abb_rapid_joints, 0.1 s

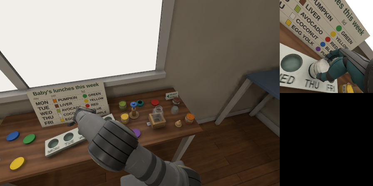R joints -65 40 -30 93 -20 28 67, 494 304 77, 0 1 -100, 100 -10 0, 44, tips 13 11 105, 20 68 105, 6 68 105. Torso joints 501. Base. Camera 20 140 698, 71 -17 -69, -24 -97 0
MoveAbsJ [-65.3,39.8,-29.9,92.9,-19.8,28.0,67.1], vmax, fine, tool0;
g_MoveTo 44.1;
Set_thumb [13.0,11.2,104.6];
Set_index [20.4,67.6,105.1];
Set_middle [5.6,68.2,105.0];
Set_torso [501.0];
Set_base [0.0,0.0,0.0];

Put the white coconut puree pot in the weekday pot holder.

MoveAbsJ [-65.5,40.4,-30.0,93.2,-19.8,27.2,67.6], vmax, fine, tool0;
g_MoveTo 29.4;
Set_thumb [14.0,31.7,101.0];
Set_index [19.2,57.4,103.6];
Set_middle [5.5,56.7,102.3];
Set_base [0.2,-0.2,0.0];
